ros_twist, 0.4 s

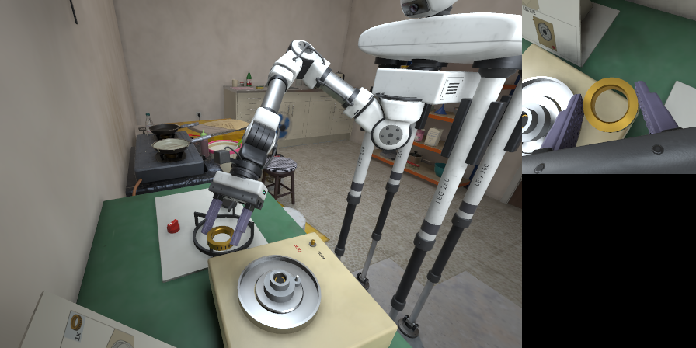R 826 81 155, 58 42 -70, 60 -80 1, 57. Base. Camera 937 440 471, -43 -79 -44, -88 47 3

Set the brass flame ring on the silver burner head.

twist: {linear: {x: -0.120, y: 0.187, z: -0.012}, angular: {x: -0.01, y: 0.00, z: -0.18}}
gripper: {position: 0.047}
cmd_vel: {linear: {x: 0.000, y: 0.000}, angular: {z: 0.000}}
